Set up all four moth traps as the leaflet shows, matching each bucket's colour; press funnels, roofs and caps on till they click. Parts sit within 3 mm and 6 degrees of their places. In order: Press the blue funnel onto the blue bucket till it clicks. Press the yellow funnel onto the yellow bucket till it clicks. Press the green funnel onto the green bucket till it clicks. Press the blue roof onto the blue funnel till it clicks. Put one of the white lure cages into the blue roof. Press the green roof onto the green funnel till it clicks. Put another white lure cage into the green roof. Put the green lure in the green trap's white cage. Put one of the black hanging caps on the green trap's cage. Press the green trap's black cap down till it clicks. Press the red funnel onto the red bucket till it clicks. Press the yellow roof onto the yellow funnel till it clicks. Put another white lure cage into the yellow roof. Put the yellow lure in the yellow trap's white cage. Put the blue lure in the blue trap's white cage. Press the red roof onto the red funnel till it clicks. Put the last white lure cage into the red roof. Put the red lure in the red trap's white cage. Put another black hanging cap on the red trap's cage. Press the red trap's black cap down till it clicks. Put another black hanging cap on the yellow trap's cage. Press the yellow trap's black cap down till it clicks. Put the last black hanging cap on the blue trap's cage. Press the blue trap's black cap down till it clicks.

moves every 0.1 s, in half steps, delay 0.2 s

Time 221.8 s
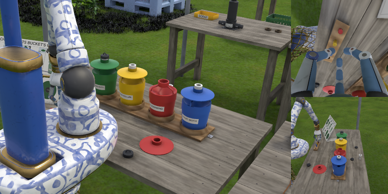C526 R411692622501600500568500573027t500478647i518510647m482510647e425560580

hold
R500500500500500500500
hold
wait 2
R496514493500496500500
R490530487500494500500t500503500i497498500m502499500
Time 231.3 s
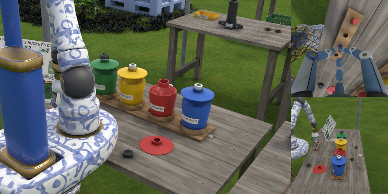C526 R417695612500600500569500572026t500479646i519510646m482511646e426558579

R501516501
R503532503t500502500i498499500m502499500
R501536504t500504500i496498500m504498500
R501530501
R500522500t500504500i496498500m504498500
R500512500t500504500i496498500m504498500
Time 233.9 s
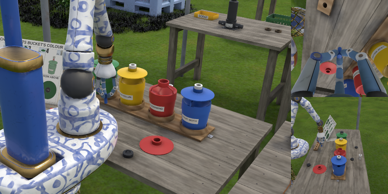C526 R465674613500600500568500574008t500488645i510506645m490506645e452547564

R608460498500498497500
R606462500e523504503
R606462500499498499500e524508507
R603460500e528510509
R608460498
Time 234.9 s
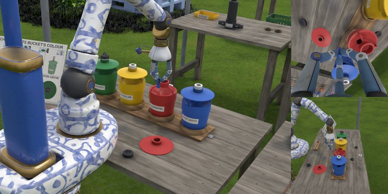C526 R521654613499600500565501576008t500488645i510506645m490506645e469551565

R606464500
R603468500500498500500
R591484498
R575500499
R551510500500500497500
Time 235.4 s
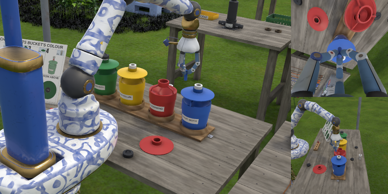C526 R549644613499600500564501577008t500488645i510506645m490506645e484559570

R528512500
R511508500
hold
R500500500
hold
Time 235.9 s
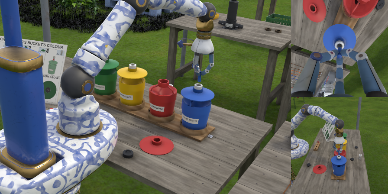C526 R561645613500600500564500577008t500488645i510506645m490506645e492566573

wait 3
R497502500499500501500
R496508501496500504500
R496512501
R499514501
R499516499
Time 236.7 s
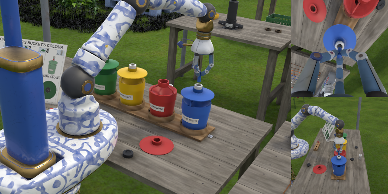C526 R560646613499600499564502577008t500488645i510506645m490506645e493567573

R500522500
R500524500
R500524500t500514492i483490489m517488489
R500522500t500505498i494497497m506496497
R500520500t500499500i501500500m500501500
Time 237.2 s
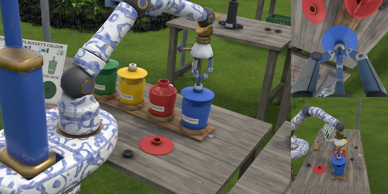C526 R560651613498600498564503577008t500488645i510506645m490506645e493568574

R500512500t500499500i501501500m499501500
Rt500498499i501501499m499501499
Rt500498499i501501499m498501499
Rt500495500i504502500m495502500
Rt500495501i505503501m494503501
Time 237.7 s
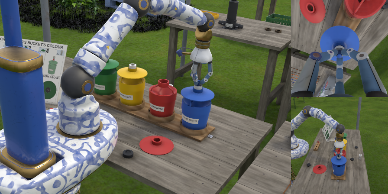C526 R560655613498600498564503577013t500486646i512507645m488508646e494569575

Rt500496501
Rt500497501i503502501
Ri502501501
hold
hold
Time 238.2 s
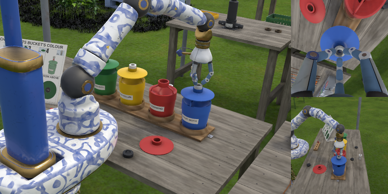C526 R560655613498600498564503577024t500480646i517510646m482510646e494569575

R496490496t500497500i503502500m497502500
R490482490t500491500i508505500m492504500
R472476477t500486500i512507500m488507500
R454480464t500488500
R434498450i507504500m493504500
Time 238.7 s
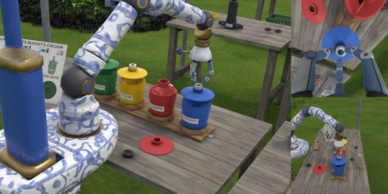C526 R559653612498600498564502577036t500474646i522513646m478513646e493567574

R421522440500500500500
R420546438501502499500
R427562443
R434578450
R442586456
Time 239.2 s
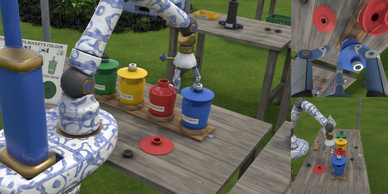C526 R541658598500600499564500576056t500464646i531518647m469518646e481555565

R447592460501500501500
R451596461
R452594463
R454592464
R461582469
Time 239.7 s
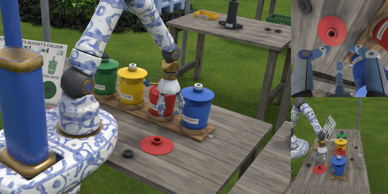C526 R526682587500600500565500576056t500464646i531518647m469518646e481554564

R472568477
R482550487501502499500
R490530493
R496514496
hold
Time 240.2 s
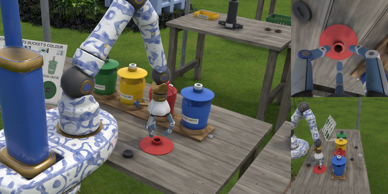C526 R519700580500600500565500576056t500464646i531518647m469518646e490561568

hold
hold
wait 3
R501514499
R501530499t500502500i498499500m502499500
R501534499t500508500i493496500m507496500
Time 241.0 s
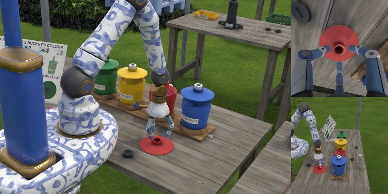C526 R518701580500600500565500576056t500464646i531518647m469518646e491562568

R500528497t500506500i495497500m504497500
R499520499t500510497i487492495m512493496
R500512500500500500500t500501500i499499500m501499500
Rt500503501i497498501m503499501
R500502500t500507498i490495497m510495497
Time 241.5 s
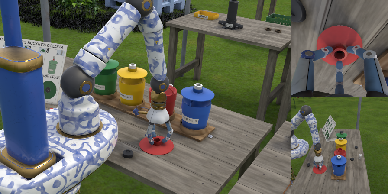C526 R519708580500600500565500576042t500471646i525514646m475514646e497567570

Rt500523490i472484484m528484484
R500498500t500534479i460477467m540477468
R500490500i460477466m540477467
R500480500i461478467m539477468
R500460500
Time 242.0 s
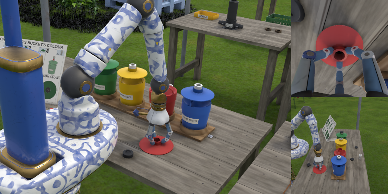C526 R519709580500600500565500576034t500475645i521512645m478513645e497568570

R500440500500498500500e453460490
R499420499
R499406499500498500500
R500398497499496501500
R500396497
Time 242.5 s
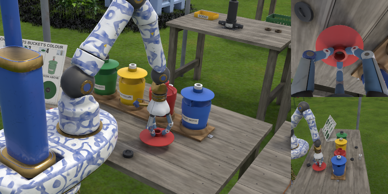C526 R519696580500600500565500576033t500476645i521512645m479513645e488559567

R501394499499498501500
R501394499500496500500
R501396499
R500402500
R501412501497498500500
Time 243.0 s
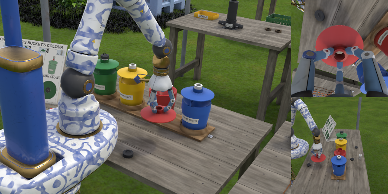C526 R518669579500600501562500578033t500476644i521512645m479513645e469546553

R501430499
R501452499499498501500
R500470500
hold
R501496501
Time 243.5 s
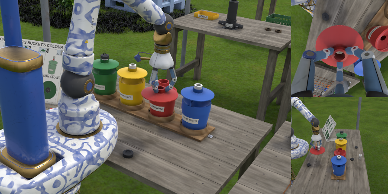C526 R518648579500600500561500580033t500476644i521512645m479513645e460542542

hold
hold
hold
B505501500
B513503500
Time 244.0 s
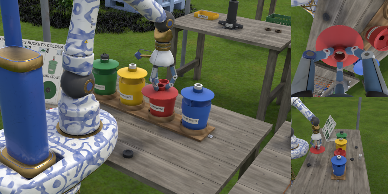C526 R519647579500600500560500580033t500476644i521512645m479513645e460542542

B523506500
B532508499
B538510499
B541510499
B541510500
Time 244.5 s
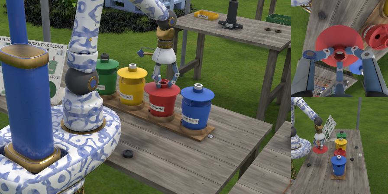C526 R522647587500600500561500580033t500476644i521512645m479513645e463542550

B540510500
B536509500
B529507499
Rt500531482m538475468 B521505499
B512503500
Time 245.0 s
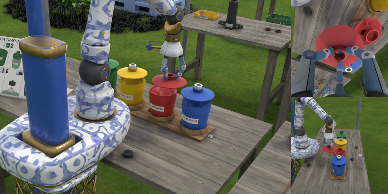C526 R530647607500600500561501580033t500476644i521512645m479513645e471542570

hold
hold
hold
hold
hold
